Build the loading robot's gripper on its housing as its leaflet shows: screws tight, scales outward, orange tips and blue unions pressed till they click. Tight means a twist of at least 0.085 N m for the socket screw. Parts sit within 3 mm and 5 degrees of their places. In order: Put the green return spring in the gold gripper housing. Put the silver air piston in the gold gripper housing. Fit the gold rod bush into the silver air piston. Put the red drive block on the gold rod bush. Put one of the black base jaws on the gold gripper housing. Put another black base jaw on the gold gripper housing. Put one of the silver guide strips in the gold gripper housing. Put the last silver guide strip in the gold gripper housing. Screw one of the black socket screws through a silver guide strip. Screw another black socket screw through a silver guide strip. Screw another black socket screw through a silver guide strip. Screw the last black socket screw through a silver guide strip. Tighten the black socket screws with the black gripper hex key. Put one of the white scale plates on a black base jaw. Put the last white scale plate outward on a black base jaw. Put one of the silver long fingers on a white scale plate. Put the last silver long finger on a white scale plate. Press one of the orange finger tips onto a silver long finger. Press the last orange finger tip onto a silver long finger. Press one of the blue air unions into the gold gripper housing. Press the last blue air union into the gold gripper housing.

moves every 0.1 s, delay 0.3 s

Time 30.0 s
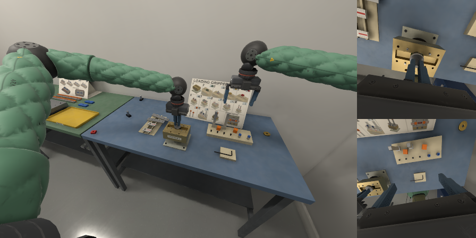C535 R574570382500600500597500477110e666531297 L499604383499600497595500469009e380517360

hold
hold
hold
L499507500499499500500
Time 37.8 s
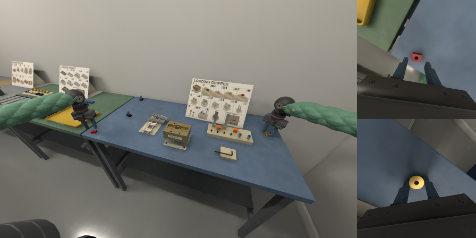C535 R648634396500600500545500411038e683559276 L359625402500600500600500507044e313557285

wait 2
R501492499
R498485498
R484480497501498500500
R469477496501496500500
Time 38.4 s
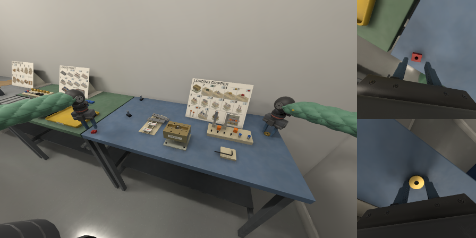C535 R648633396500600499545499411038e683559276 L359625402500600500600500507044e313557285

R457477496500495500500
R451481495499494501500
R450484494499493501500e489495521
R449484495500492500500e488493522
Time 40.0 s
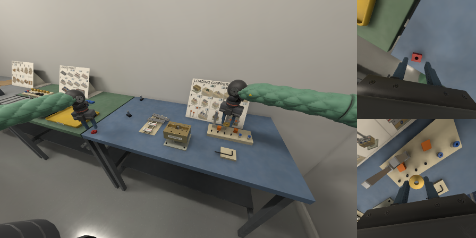C535 R570608390500600500578500437038e665548304 L360625402500600500600500507044e313557284

R448489494500491500500e466494531
R448490494500491500500e463494531
R448491494500492500500e462497530
R447492494500492501500e459500530
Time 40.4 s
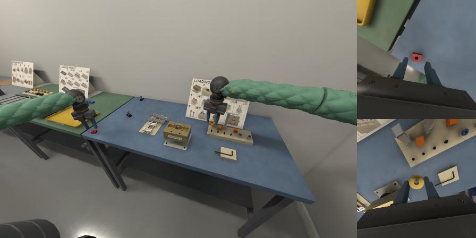C535 R547604388500600500586500449038e654546316 L360625402500600500600500507044e313557284

R449493494500493501500e460499527
R448495494500493500500
R451498494501494500500
R457502495501495501500
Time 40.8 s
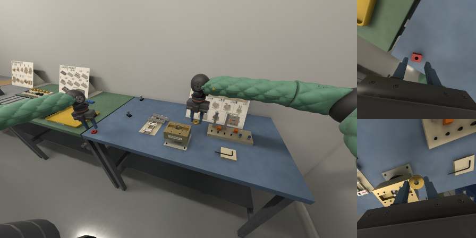C535 R524601386500600499592500460038e639543328 L360626402500600500600500507044e314557284

R473506496500497501500
R488508497
R498505498
hold
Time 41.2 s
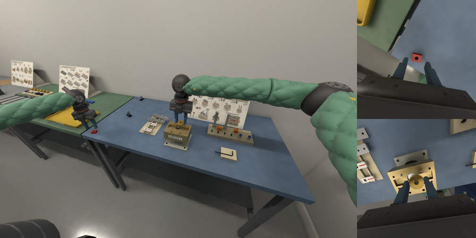C535 R503601384500600500595500468038e623543337 L360626402500600500600500507044e314557284

R501498499
R500498499500499500500
hold
hold
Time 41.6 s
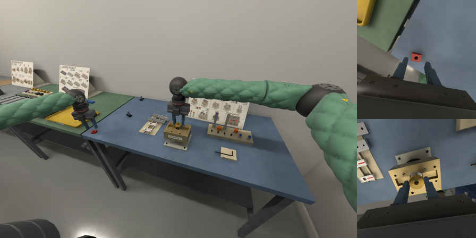C535 R502604384500600500595500468038e620545339 L360625402500600500600500507044e314557284

hold
hold
hold
hold
R501501499501501500500
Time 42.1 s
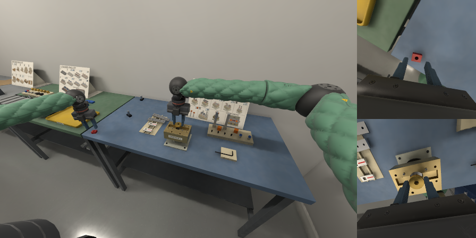C535 R502604384500600499595500469038e620545339 L360626402500600500600500507044e314557284

R502504499
R502505499
R501504499
R501504498
R501504498
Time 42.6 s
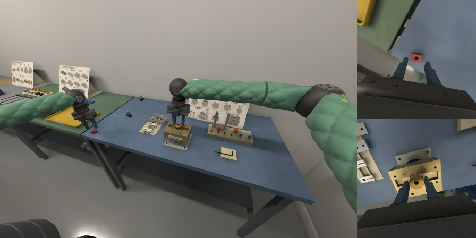C535 R502605384500600500595500468038e620545339 L360626402500600500600500507044e314557284

R501502499
hold
hold
hold
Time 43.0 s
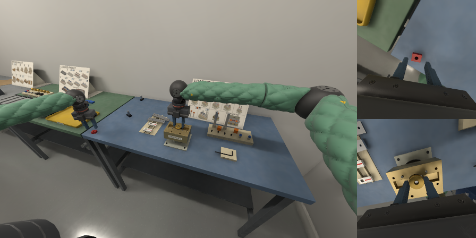C535 R502607384500600500595500468038e620546339 L360626402500600500600500507044e314557284

R500503498
R500508498
R501508499
R501506499
hold
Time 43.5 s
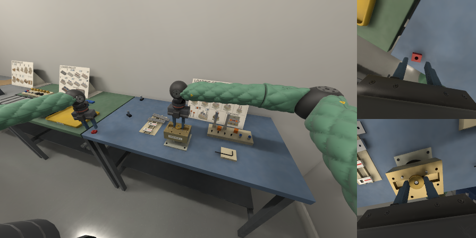C535 R502608384500600500595500468038e620547339 L360626402500600500600500507044e314557284

hold
hold
hold
R501499499500500500510
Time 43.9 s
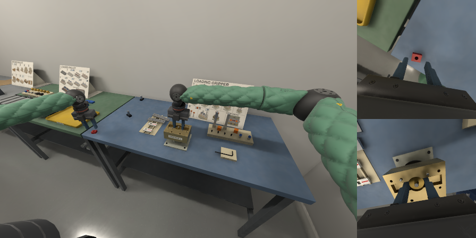C535 R502612384500600500595500468038e620549339 L360626402500600500600500507044e314557284

hold
hold
hold
hold
hold
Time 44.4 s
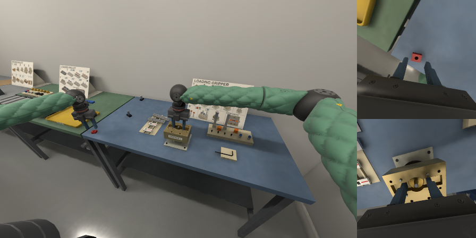C535 R502612384500600500595500468048e620549339 L360625402500600500600500507044e314557284

R501491498 L501506499
R502483498 L500514500
R510474496 L500517500
R521470494 L501515499
R535470490e526485485 L502510498
R545475487 L501503499
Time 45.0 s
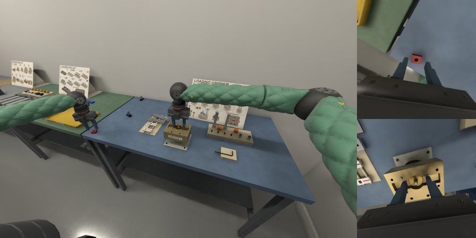C535 R502608384500600500595500468048e621547339 L360629402500600500600500507044e314557285

R550479486 L501499499
R550481486
R549483487
R551484487e535495471
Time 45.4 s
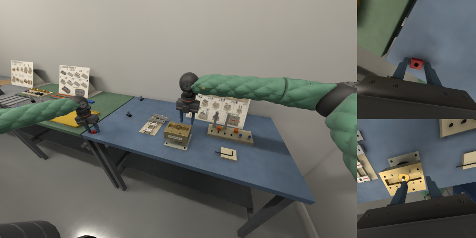C535 R516597380499600501595501468048e633541331 L360635402500600500600500507044e314557286

R550486486
R550486486
R551487486
R551489486
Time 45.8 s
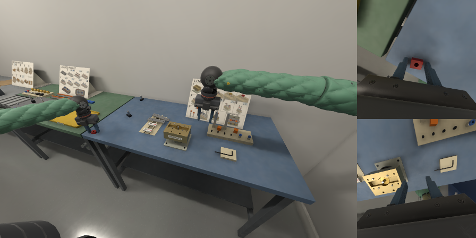C535 R535590376499600501595501468048e651538317 L360635403500600500600500507044e314557286

R550492486e527500466
R543496487
R531500491
R518504495
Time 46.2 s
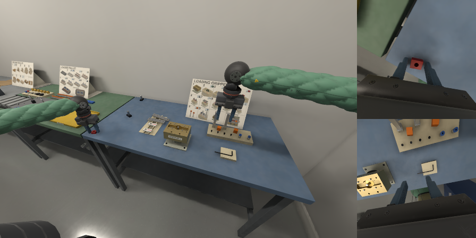C535 R560585369499600501595501468048e667539301 L360635403500600500600500507044e314557286

R508503498
hold
hold
hold
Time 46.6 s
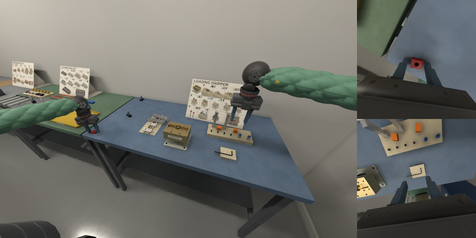C535 R573585366499600500595501468048e674540290 L359635403500600500600500507044e313557287

hold
hold
L501498499500500500460
L501498499500500500460
L500498499500500500460
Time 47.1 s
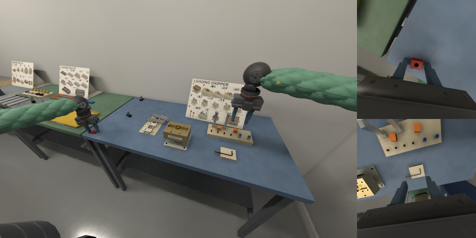C535 R574585366500600500595500468048e675540289 L359635403500600500600500507044e314557286

hold
hold
hold
L501491499
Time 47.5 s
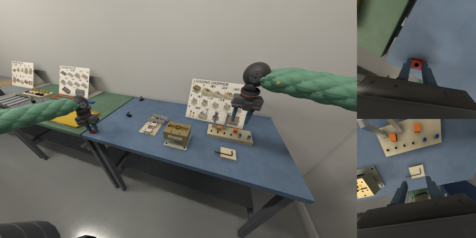C535 R574585366500600500595500468048e675540289 L359635403500600500600500507028e314557286

L504483498
L519478496500501500500
L535476495500502500500
L546477494500503501500
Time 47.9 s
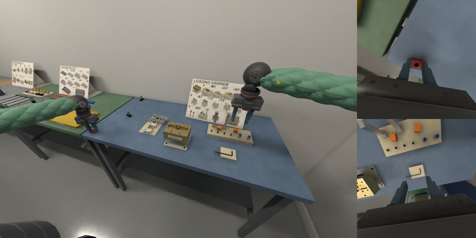C535 R574585366500600500595500468048e675540289 L360633403500600500600500507028e314557286

L553479493500504500500
L554482492500504500500e510487526
Re496500505 L552483492500504499500e511484528
L553484492500504499500
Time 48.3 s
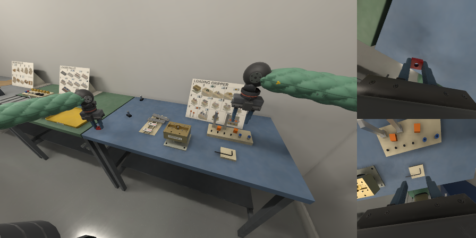C535 R574585366500600500595500468048e675540289 L373624401499600500600501505028e315555289

R500499498 L557482492500505500500
L556483492499505500500
L554486492499505499500
L555485492500505499500e522481537
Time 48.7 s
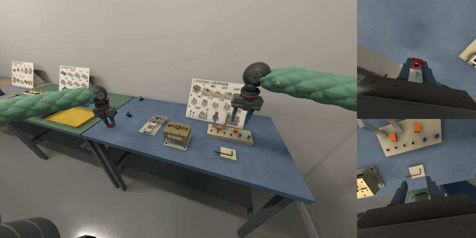C535 R574585366500600500595500468048e675539289 L399617398500600501600500497028e318550298

L555486492500505500500
L554485492500505500500
L555486492500505499500
L554488492500505499500e531481539
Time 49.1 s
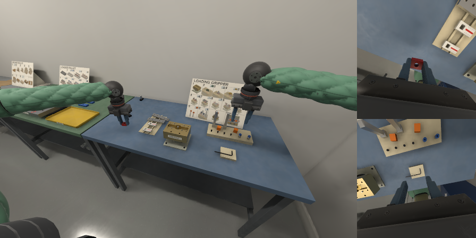C535 R573585365500600500595500468048e674539289 L423610394500600500599500490028e325543312

L555488492500505500500e534479540
L555488492500505500500e536481539
L554489492500504500500e539484538
L555489492500504500500e542484538
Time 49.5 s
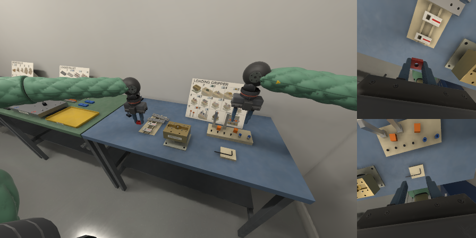C535 R573585365500600500595500468048e674539289 L447606391500600500598500482028e336535327

L555490492500504499500e544486536
L556491492500504499500e546488535
L555494492500504500500e548489534
L551497492501504500500e548492531
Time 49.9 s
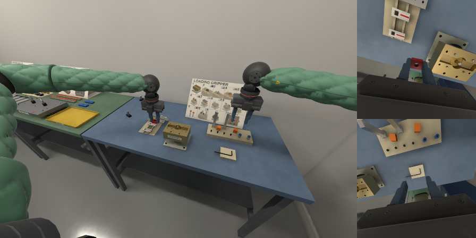C535 R573585365500600500595500468048e674539289 L468602388499600500597501477028e352527343

L546501493e544496527
L530506495500501499500e531502519
L513509497500501499500
L503506498
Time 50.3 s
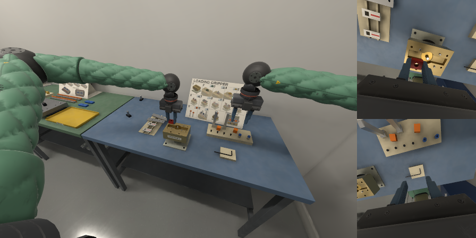C535 R573585365500600500595500468048e673539289 L494600385499600500595501470028e371521356

hold
hold
hold
hold
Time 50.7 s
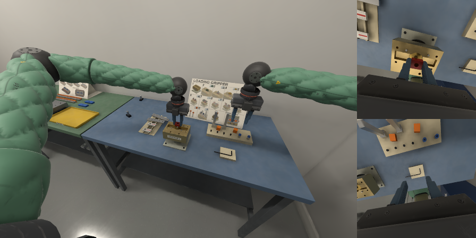C535 R573585365500600500595500468048e673539289 L500604384500600500595500469028e379521360

hold
L499499499
L498499499
hold
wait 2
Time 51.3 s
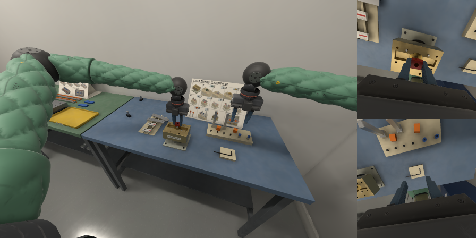C535 R573585365500600500595501468048e673539289 L500604384500600500595500469028e379521360

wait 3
L500502499
L500505499
L499505499
L499504499
L500505499
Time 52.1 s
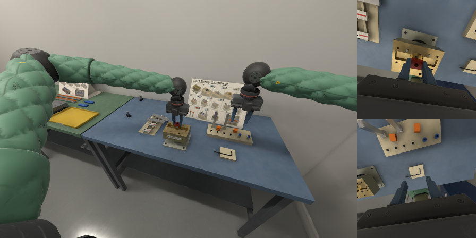C535 R573585365500600500595500468048e673539289 L500604384500600500595500469028e378522360

L500506499
L499504499
hold
hold
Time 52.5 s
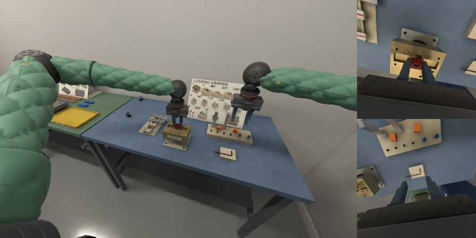C535 R573585365500600500595500468048e673539289 L500607384500600500595500469028e379523361

L500498499
L500499499
L500504499
L500508499
L500506499
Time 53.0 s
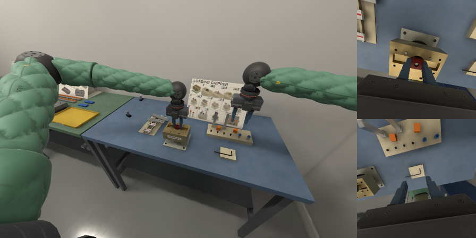C535 R573585365500600500595500468048e673539289 L500609384500600500595500469028e379524361

hold
hold
hold
L499499499500500500510
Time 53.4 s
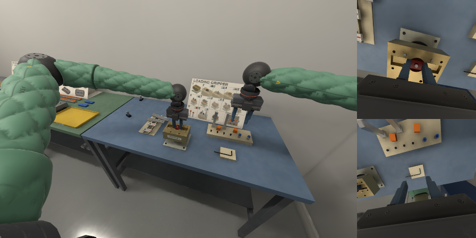C535 R573585365500600500595500468048e673539289 L500612384500600500595500469028e379525362

L499499499500500500509
hold
L500498499
hold
hold
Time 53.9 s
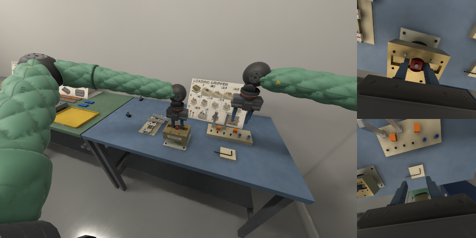C535 R573585365500600500595500468048e673539289 L500612384500600500595500469037e379526362

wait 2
L500493499
L500487499e505495501
L499478499e503491499
L499472499e501491498
L499476499e502493499
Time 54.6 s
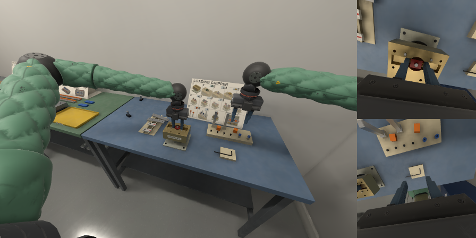C535 R573585365500600500595500468048e673539289 L500610384500600500595500469037e379525362

L500484499
L500491499
hold
hold
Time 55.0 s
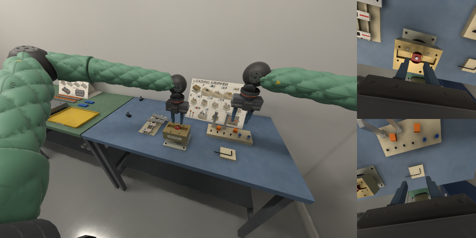C535 R573585365500600500595500468048e673539289 L500600384500600500595500469037e378520360

hold
B500502499
B499506498
B499512496
B499520493
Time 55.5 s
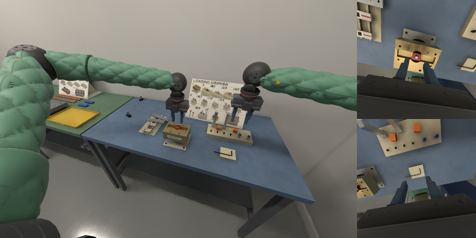C535 R573585365500600500595500468048e673539289 L500599384500600500595500469037e378519359

B498527491
B497532490
B497538487
B497544485
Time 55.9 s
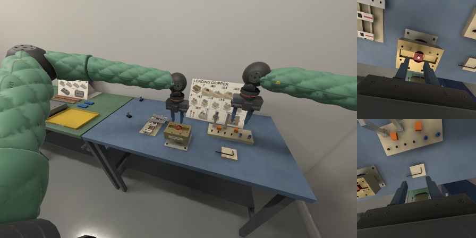C535 R572585365499600500595501468048e672539290 L499599384500600500595500469037e376519360

B496550484
B496553482
B496556481
B496560481
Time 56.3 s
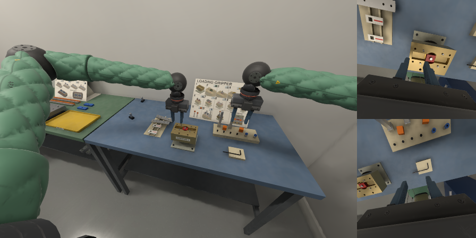C535 R573585365499600500595501468048e673539289 L499599384500600500595500469037e377519360

B496562480
B495563479
B495562479
B496564479
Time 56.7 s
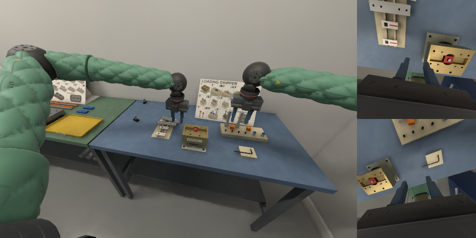C535 R573585365499600500595501468048e673539289 L499599384500600500595500469037e378519360

B496563479
B495561479
B495558481
B496554482
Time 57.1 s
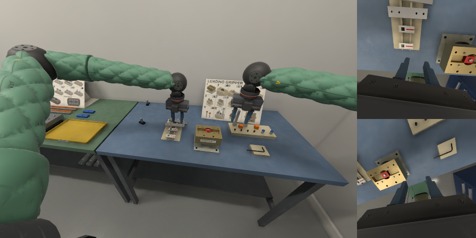C535 R573585365500600500595501468048e673539289 L500599384500600500595500469037e378519360

B497551483
B497547484
B497542486
B497536488
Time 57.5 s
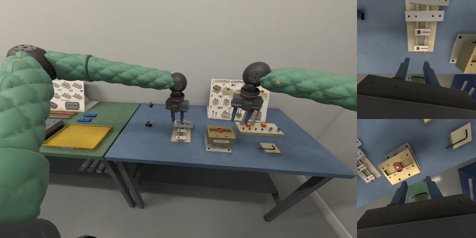C535 R573585365500600500595500468048e674539289 L500599384500600500595500469037e379519360

B497530490
B498524492
B499517494
B499511497
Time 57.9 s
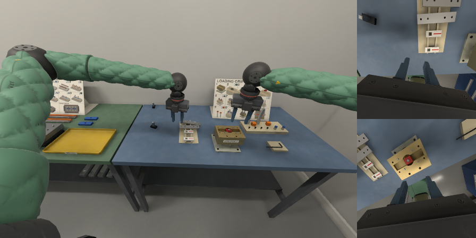C535 R573585365500600500595500468048e674539289 L500599384500600500595500469037e379519359

hold
hold
hold
hold
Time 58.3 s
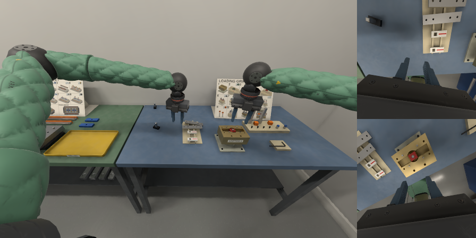C535 R573585365500600500595500468048e674539289 L500599384500600500595500469037e379519360

hold
R500498499500500500470 L498498500500500500493
R504495501 L496496504
R510492504 L494494511501499500500
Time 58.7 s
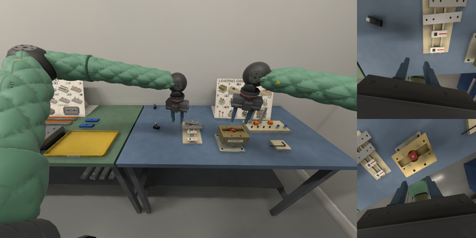C535 R573585365500600500595501468048e673539289 L500599384500600500595500469037e378519360

R523492510 L487494525501498500500
R535493515500499500500 L481497537501497500500
R544496519 L476500545502495500500e495507499
R546498520500499500500 L475503547503495500500e497506500
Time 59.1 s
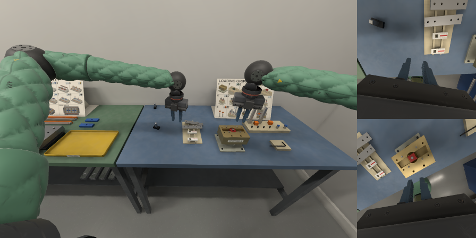C535 R575584366499600500595501468018e674539288 L498598387500600500595500470030e377519359

R548499521500498499500 L474504550503495500500e498510502
R547500520 L474505548503494500500e502510504
R548501521501499499500 L473505549503494500500e503508504
R548502520501499500500 L474505548504494500500
